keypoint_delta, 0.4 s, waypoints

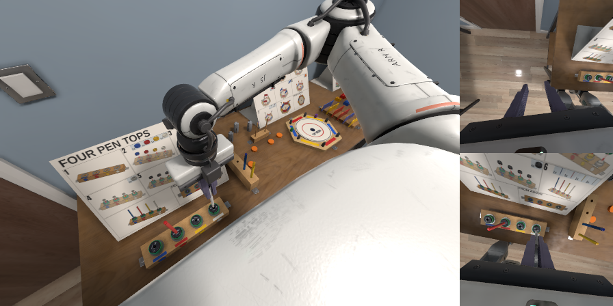R -55 392 185, 1 100 0, 79 0 62, 8. L -491 259 -85, 0 100 0, 70 0 72, 44. Base. Head -34 51. Camera 567, 0 77 63, 100 0 0

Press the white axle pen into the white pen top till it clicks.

R500529500506499505494499496 L500500500 B500500500 E500500
